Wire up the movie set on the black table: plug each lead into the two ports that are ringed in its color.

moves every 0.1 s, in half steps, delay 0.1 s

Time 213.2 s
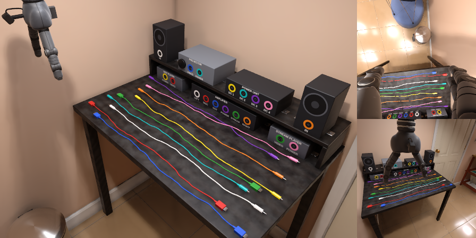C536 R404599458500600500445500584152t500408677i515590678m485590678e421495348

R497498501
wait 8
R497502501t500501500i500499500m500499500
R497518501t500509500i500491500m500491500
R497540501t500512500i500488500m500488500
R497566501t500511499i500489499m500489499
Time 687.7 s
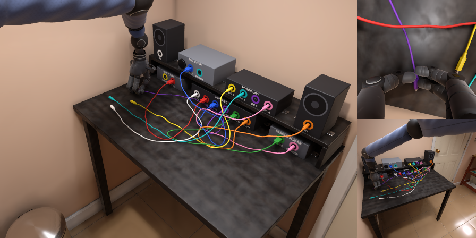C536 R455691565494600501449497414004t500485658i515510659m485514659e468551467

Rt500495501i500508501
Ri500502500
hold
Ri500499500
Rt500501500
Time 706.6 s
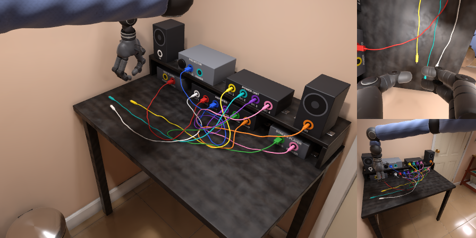C536 R449657541495600504435500424018t500479659i515520660m485520660e495544442

R497498498
R497508498e498512503
R500522497e498528503
R500536497e498544503
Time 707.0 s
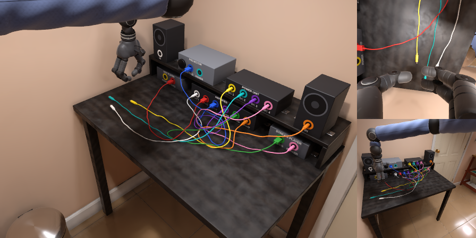C536 R449660541495600504435500424018t500479659i515520660m485520660e495546442

R500548497e498552503
R497554498e496554505
R497548498e496552505
R498542499e498550503
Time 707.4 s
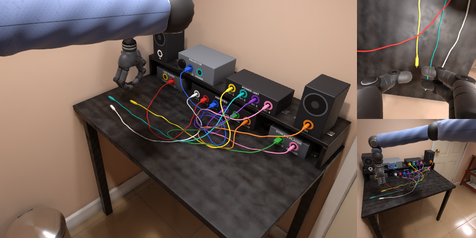C536 R449671541495600503435500424018t500479659i515520660m485520660e495554442

R500532497e499546502
R500518497e499534502
hold
R497496498
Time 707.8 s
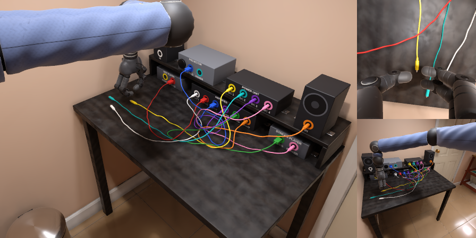C536 R450677541495600504435500424018t500479659i515520660m485520660e495563442

hold
hold
R498498499
R501502496
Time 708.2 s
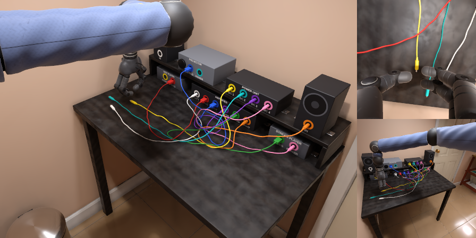C536 R449677541495600504435500424018t500479659i515520660m485520660e495563442

R506514492503498502500
R511528486505498507500
R514542483505498509500
R512546484504498508500
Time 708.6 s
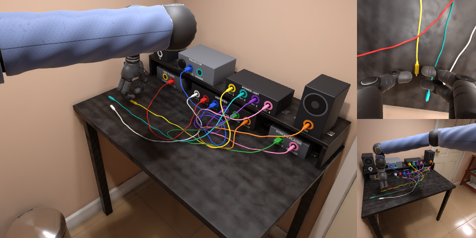C536 R452684539491599506436499423018t500479659i515520660m485520660e498566437

R507538491
R501528496500498503500
R498518499
R500512497
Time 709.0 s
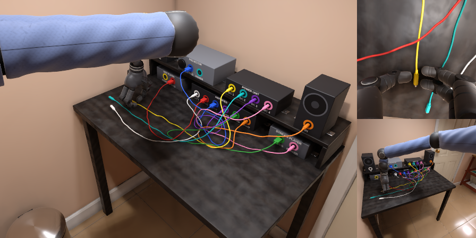C536 R452691538489599506437497422018t500479659i515520660m485520660e498569437

hold
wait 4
Ri500501502
hold
hold
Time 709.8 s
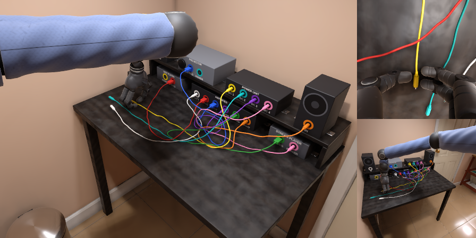C536 R453691538489599506437497423018t500479659i515519659m485520660e498569437

Rt500505500i500496501m500495500
hold
Ri500496501m500495500
Rt500503500i500496501m500495500
Rt500503500m500495500
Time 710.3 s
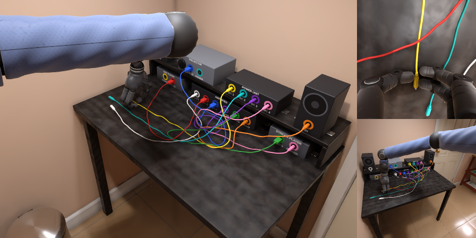C536 R453692538489599506437497423008t500484658i515514659m485514660e498569437

Rt500503500i500497501m500495500
Rt500498500i500497501m500501500
Ri500496501
hold
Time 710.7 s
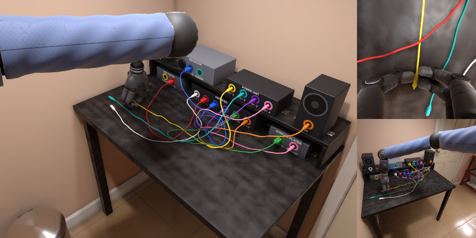C536 R453692538489599506437497422006t500484658i515511659m485513660e498569437

Ri500496501
Ri500496501
hold
Ri500496501
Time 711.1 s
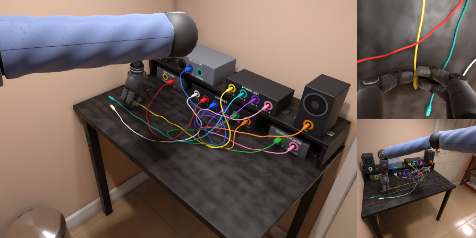C536 R453692538489599506437497423005t500483658i515507659m485514660e498569437

Rt500504499i500499500m500497499
R498498499
R498492499
R498482499t500504499m500497499
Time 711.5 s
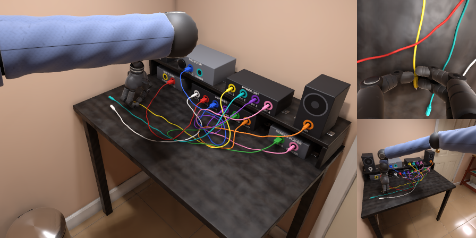C536 R453691538489599506437497422004t500484658i515507659m485513660e498569437

R497470498
R498466496i500498499m500497499
R500470497t500504498i500497498m500496498
R498478499i500496498
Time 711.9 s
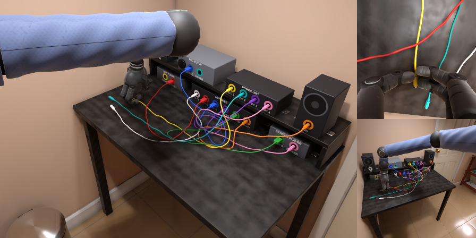C536 R453686538489599506437498422003t500485659i515508660m485513660e499567436

Rt500505498
Rt500505497m500495498
Rt500506497i500495498
Rm500494497
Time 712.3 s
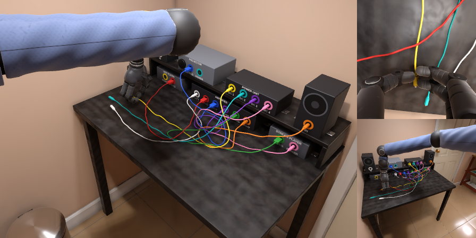C536 R453685538489599506437498422002t500485659i515507660m485512660e499567435

Rt500507496i500494497
Rm500493497
R500496497
Rt500509495i500493496m500492496
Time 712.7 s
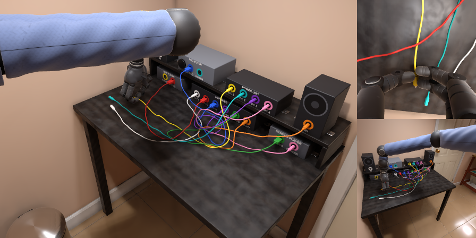C536 R453685538489599506437498422002t500485659i515507660m485512661e499567435

hold
hold
R498474499501502498500t500510494i500492496m500491495
R498450499501504498500
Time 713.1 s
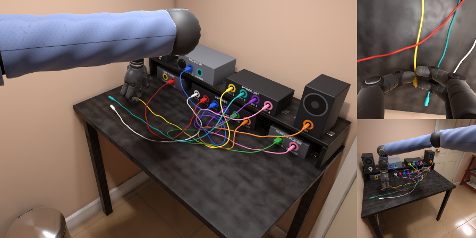C536 R453684538489599506437498423002t500485659i515507660m485512661e499566435

R498424496500510500500t500511494m500490495
R498408496500516500500t500512493i500491495e509468492
R500396503500520500500
R503394510500524500500t500514491i500491495m500490495
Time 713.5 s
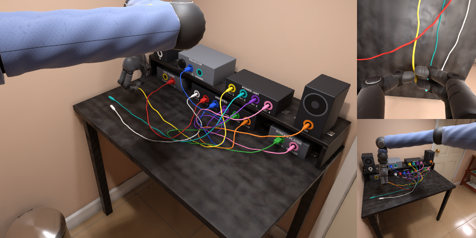C536 R453664538490599509428499430000t500489658i515505659m485505657e502559432

R509416525500530500500t500511493i500491495m500495498e494468511
R517444536501536498500t500511493i500490495m500496499e487460526
R519466541501538498500t500512493i500489495m500496499e485458529
R514478534501536498500t500512492m500496498
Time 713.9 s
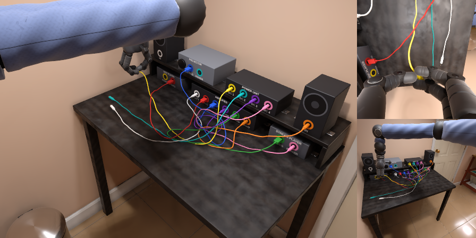C536 R456651546493599512413499451000t500490658i515505659m485502657e501551435

R513484528501536498500t500513492i500487494m500495498e485478522
R513488526501536498500t500514491i500487493m500495497
R513484526501536498500i500486493m500494497
R511488524501538498500t500515489i500486492
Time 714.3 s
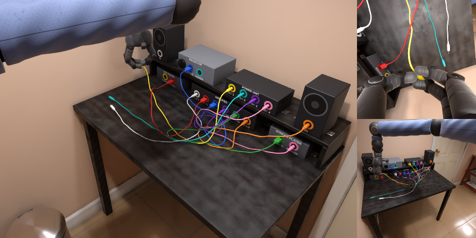C536 R460649552496599513404500473000t500490659i515505660m485502657e498547438

R511488524502538497500t500514491i500487493
R511488524501536496500t500516489i500485492m500493496
R510486526500536497500t500516488i500485491m500492495e475484531
R510486526501536498500t500517488i500484491e476478530
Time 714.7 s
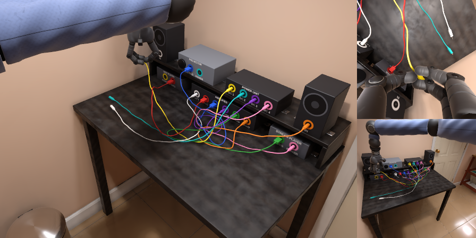C536 R463647558502599514400501505000t500491659i515505660m485501657e494546444

R510484526501536498500t500517487i500484490e474482530
R511488524500538497500t500516488i500485491e470476535
R510490526501538496500t500518487i500483490m500491494e465470538
R510492529502536497500e462460539
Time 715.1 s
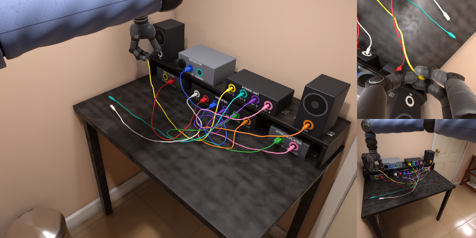C536 R466645564506599513405502530000t500491659i515505660m485501657e490542449

R511510524500536497500t500519486m500490494e458480541
R513518526500536497500t500519485i500482489m500490493e458504543
R513546526500536497500t500520485e458534546
R510570526501536498500t500519486e454544548
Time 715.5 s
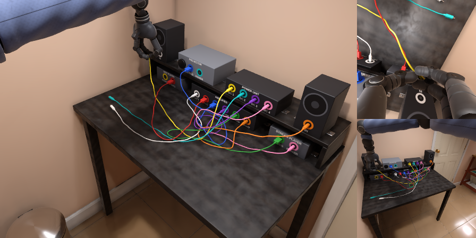C536 R469649570511599510417504555000t500491659i515505661m485501658e482537457

R510592523501532498500t500520484i500481488m500489492
R511598519500526497500t500521484
R508588516501518498500t500521483i500480487
R505576509501512498500m500488491
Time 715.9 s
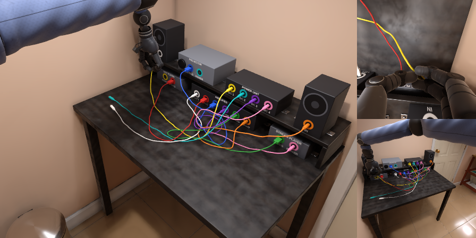C536 R472672576514599506432505573000t500491659i515505661m485501658e471550468

R505554504t500522483i500479487
R500534500503502500500t500522482m500487491
R501516498t500521483i500480487m500488491
R500506497t500518486i500482489m500491493
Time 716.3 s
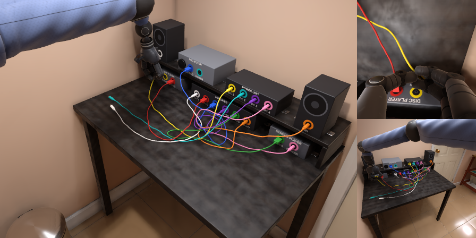C536 R473681577514599506435505576000t500491659i515505661m485500658e468556470

Rt500515489i500485492m500493496
Rt500512491i500488493m500496497
Rt500512492i500488494
hold
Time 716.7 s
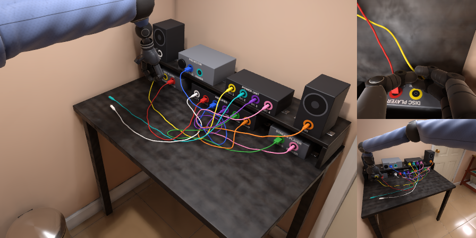C536 R473682577514599506435505575000t500491660i515505661m485501658e468557470

hold
R486500486500496503500
R470506474499494504500e508504493
R460512463499492507500e516506490
R454514461500490510500e521510483
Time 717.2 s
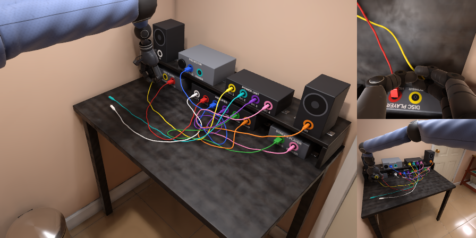C536 R470683575513599506433504574000t500491660i515505661m485501658e471556468

R464516464499492507500t500513491i500487493e516514487
R474516475499496504500t500515489i500485492m500493495e504514495
R482512484499498504500
R489510491t500512492i500488494m500496497
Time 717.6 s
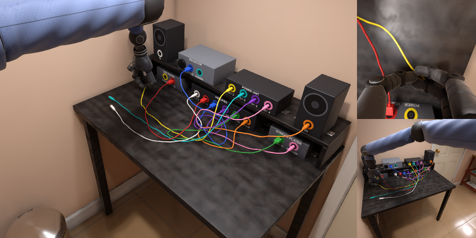C536 R462687568508599507429501570000t500491660i515505661m485501658e475557464

R494504495
hold
Rt500512491
hold
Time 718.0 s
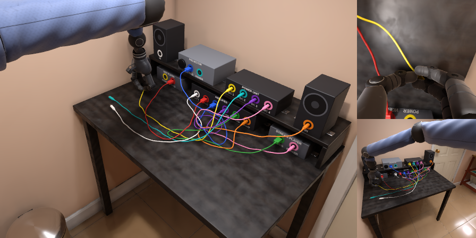C536 R461689567506600506428500570000t500491660i515505661m485501658e476558463

hold
Rt500506494i500495496m500501499
Rt500496498i500506498m500511501
Rt500488500i500514499m500518502
Rt500487501i500515500
Rt500491500i500511501m500511501
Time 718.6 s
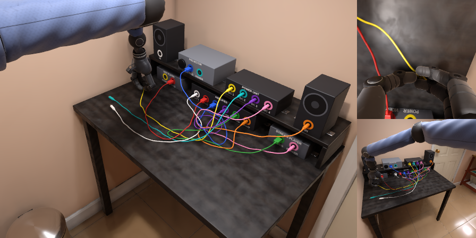C536 R461689567506600506428500570007t500484659i515513659m485514659e476558463

Ri500504501m500504501
Rt500500499
hold
hold
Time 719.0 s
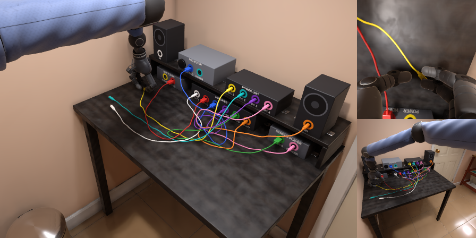C536 R461689567506600506428500570020t500478658i515520660m485520660e476558463

hold
R498478499500498500500
R498462499500496500500
R496458502501486498500
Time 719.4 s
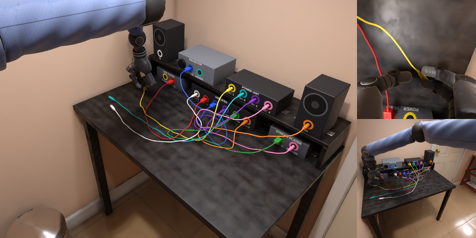C536 R461685567506600507427500569019t500479658i515520660m485520660e477556463

R496466502501476498500
R496474505500470500500
R496482505500468500500
R496488505501468498500
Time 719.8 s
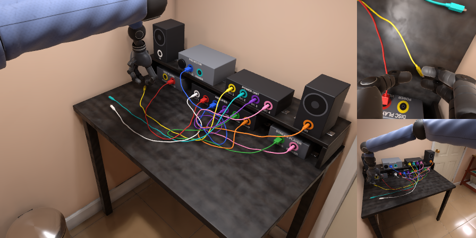C536 R460680569505600508414500552019t500479658i515520660m485520660e478552462

R499490504501468498500
R498490506501468498500e490492510
R498490506501468498500
R496488505503466500500
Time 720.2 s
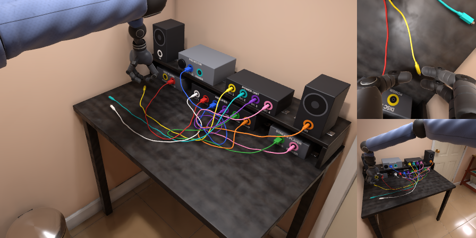C536 R460679570504599510405500532019t500479658i515520660m485520661e478550462

R496488505503468500500
R498490503501472498500
R498492503500476500500
R499494502502484501500
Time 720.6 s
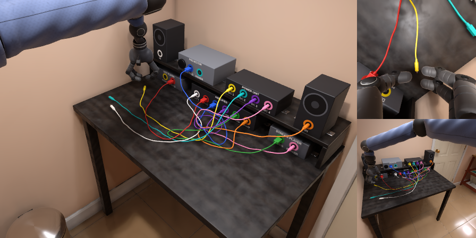C536 R460677572502599512400501509019t500479658i515520660m485520661e478548462

R500496500503490500500
R500496497
hold
hold
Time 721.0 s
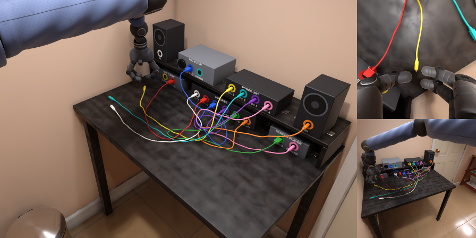C536 R460677572501599513400500502019t500479658i515520660m485520661e478548461

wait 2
R499510492499500502500
R498524486498500503500
R500538484499500504500
R500544484
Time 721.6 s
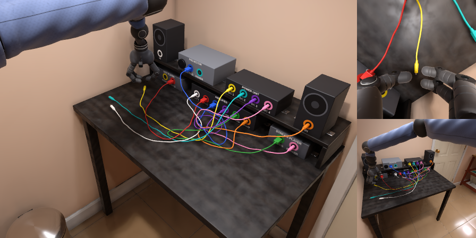C536 R460681570499599512400499503019t500479658i515520660m485520661e479551461

R500540487500500503500e491522508
R498528493e487518513
R497518498
R498514496
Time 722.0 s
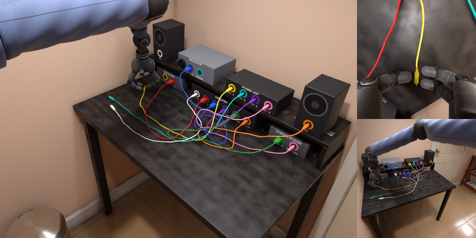C536 R460689569497599511400497502019t500479658i515520660m485520661e478553461

R498504499
hold
Ri500500501
hold
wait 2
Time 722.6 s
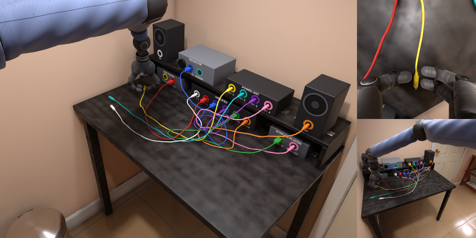C536 R460691569497599511400497503019t500479658i515519659m485520661e478555462

hold
hold
R500498500i500500502
hold
hold
R500498500i500501502
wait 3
Rt500505501i500496501m500494500
hold
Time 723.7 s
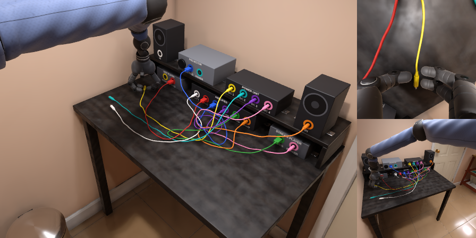C536 R460691569497599511400497503018t500479658i515519660m485520661e477555462

Ri500495500m500494499
Rt500504500i500495501m500494500
Ri500496501m500495500
Rt500501500i500496501m500499500
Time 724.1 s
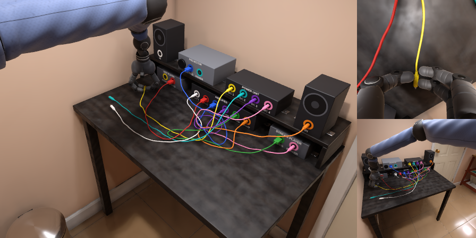C536 R460691569497599511400497503006t500484659i515513659m485513661e477555462

Rt500498499i500496500m500501499
Rt500503498i500498499m500496498
R500494497
R500486497
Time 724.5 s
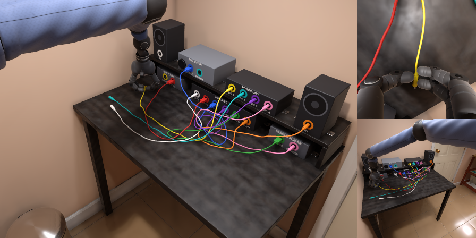C536 R460691569497599511400497503005t500484659i515510659m485512660e477555462

R498476499
R497468498t500504498i500498499
R497468498m500496498
R498472496
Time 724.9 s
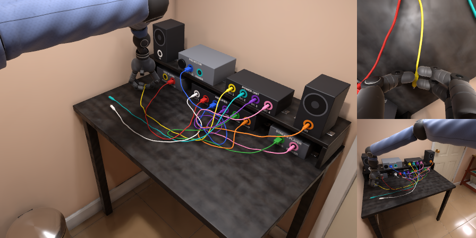C536 R460688569497599512400497502003t500485658i515511659m485511660e479553461

R498480499
R498488499t500505497i500496498m500495497
Rt500506497
Rm500494497
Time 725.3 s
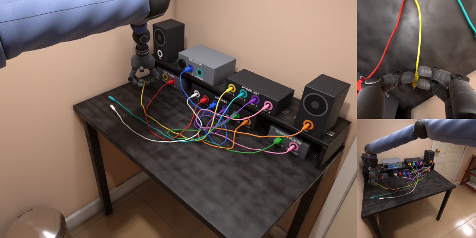C536 R460684569497599512400497502003t500485658i515511659m485511660e479551460

Rt500507496i500496498
R498486499500502500500i500495498m500493497
R500470500500506500500t500508496
R504462501500514497500
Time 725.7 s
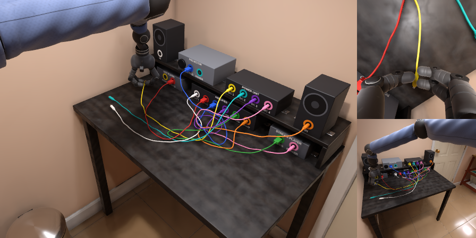C536 R460683569498599512400497504003t500485658i515510659m485511660e480550460

R509468502500524497500t500509495i500494497m500492496
R511476506498532496500
R514480508498536496500t500510494i500493496m500490495
R513482510498536496500e476504524
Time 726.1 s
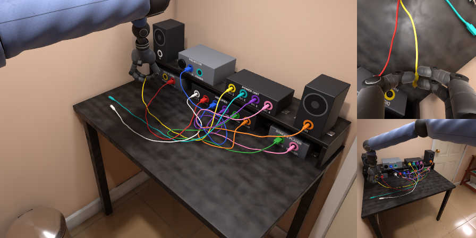C536 R463677571502599511403499523002t500486659i515510660m485511661e479549461

R517486508498536496500e473504525
R520484511495536496500t500511493i500492496m500489494
R522486515494536495500
R526502515492534497500t500512493i500491496
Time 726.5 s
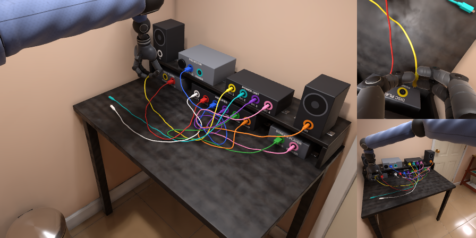C536 R466674573506599508411502546002t500486659i515510659m485511661e475549464

R528522517492528497500
R523532513495518496500t500513492i500491495m500488494
R511532506497508498500t500514491i500490494m500487493
R504522501
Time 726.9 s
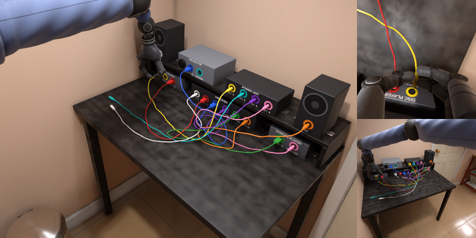C536 R473680577509600501423507564002t500486659i515509660m485511661e463556473

R498512499
R497502498t500516490i500489494m500486492
hold
hold
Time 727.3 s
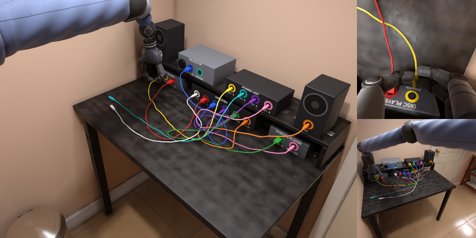C536 R473683577509600500423507564001t500486659i515509660m485511661e462558474

Rt500517489i500488493m500484491
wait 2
R504494501503502500500t500518488i500487492m500483490
R511494506504504498500
R513496510504504498500t500519487i500486492m500482490
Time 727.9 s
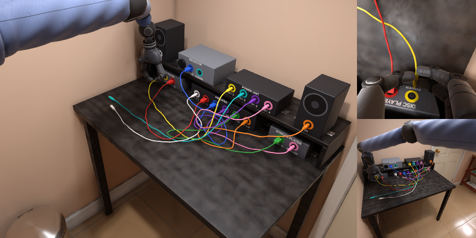C536 R474683578510600501424507565001t500486659i515509659m485511661e462558474

R511496511502504497500
R513496510504504495500t500520486i500486491m500482489
R511496506
R509498502504502498500t500521485i500485490m500481488
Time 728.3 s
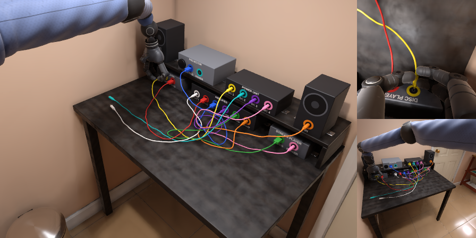C536 R476683581512599503426507567001t500486659i515508660m485511661e461559475

R504500501
R501500498
R498500499t500522484i500484490m500480487
R498500499
